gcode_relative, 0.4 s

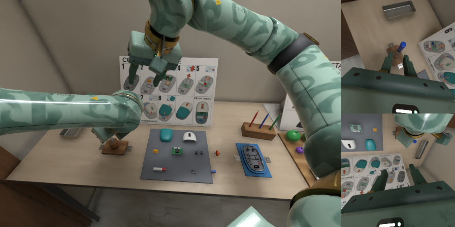R 510 -156 1106, 41 22 -89, 18 93 31, 59. L 540 -24 938, 58 22 -78, 37 -93 1, 29. Base. Head -30 43. Camera 164 -42 1315, 63 -36 -69, -50 -87 0

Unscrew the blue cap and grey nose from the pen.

T1 G91 G1 X18.7 Y43.5 Z-33.6 A5.4 B16.9 C-38.9 S44.0
T2 G91 G1 X-26.8 Y39.1 Z9.8 A0.3 B0.6 C-23.8 S28.7
